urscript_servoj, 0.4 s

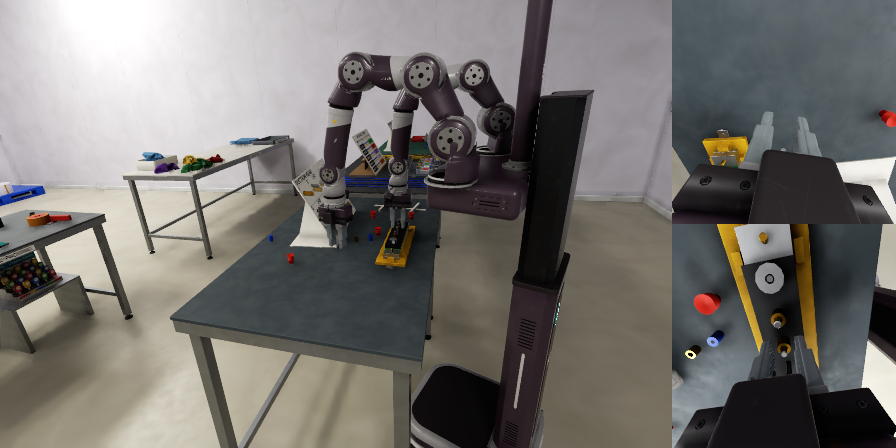R joints -28 32 48 93 0 6 98, 339 -44 78, 0 0 -100, -94 -35 0, 27. L joints 15 26 45 96 1 13 79, 376 275 122, 0 0 -100, 100 9 0, 27. Torso joints 866. Base. Camera -249 1032 569, 59 -72 -36, -79 -61 -7
servoj([-0.4806, 0.5592, 0.8396, 1.6292, -0.0084, 0.1117, 1.7047]) # right
rq_move(183) # right
servoj([0.2685, 0.4489, 0.7832, 1.6821, 0.0167, 0.2244, 1.3798]) # left
rq_move(182) # left
set_torso([0.866])
set_base([0.000, 0.000, 0.0000])

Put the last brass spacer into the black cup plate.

servoj([-0.4774, 0.5308, 0.7516, 1.5968, -0.0034, 0.2626, 1.6965]) # right
rq_move(164) # right
servoj([0.2682, 0.4517, 0.7819, 1.6789, 0.0159, 0.2269, 1.3809]) # left
set_base([0.000, 0.000, 0.0002])
